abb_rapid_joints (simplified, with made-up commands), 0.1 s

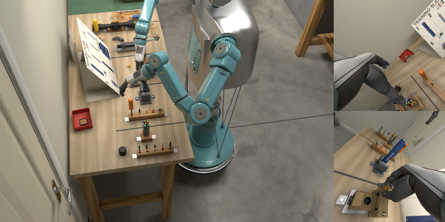R joints 69 48 -95 112 65 -39 1, 395 -104 916, -1 0 -100, 38 92 -1, 13, tips 14 32 124, 24 59 126, 6 61 125. L joints 52 49 -30 127 50 -103 47, 457 258 1133, 0 0 -100, -100 0 0, 96, tips 15 12 123, 21 -106 124, 4 -106 125. Torso joints 390. Base. Camera 517 1360 2375, -12 -61 -78, -99 16 2
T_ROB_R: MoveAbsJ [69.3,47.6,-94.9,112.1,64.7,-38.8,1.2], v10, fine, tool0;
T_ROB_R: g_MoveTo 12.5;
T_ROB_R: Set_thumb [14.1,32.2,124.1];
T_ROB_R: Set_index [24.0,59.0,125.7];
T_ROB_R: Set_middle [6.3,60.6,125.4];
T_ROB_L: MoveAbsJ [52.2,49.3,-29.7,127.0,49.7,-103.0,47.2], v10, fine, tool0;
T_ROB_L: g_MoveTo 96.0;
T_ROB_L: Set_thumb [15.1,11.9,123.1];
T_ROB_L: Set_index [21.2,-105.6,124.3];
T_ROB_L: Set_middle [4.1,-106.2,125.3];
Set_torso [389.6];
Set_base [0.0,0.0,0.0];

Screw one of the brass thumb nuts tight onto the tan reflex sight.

T_ROB_R: MoveAbsJ [55.8,47.3,-82.2,119.3,38.0,-52.6,34.2], v600, fine, tool0;
T_ROB_R: g_MoveTo 0.0;
T_ROB_R: Set_thumb [17.1,35.3,123.1];
T_ROB_R: Set_index [23.3,55.5,124.5];
T_ROB_R: Set_middle [6.3,58.7,124.4];
T_ROB_L: MoveAbsJ [52.4,49.3,-29.7,126.9,49.8,-103.1,47.1], v10, fine, tool0;
Set_torso [388.7];
Set_base [-0.2,0.1,0.0];
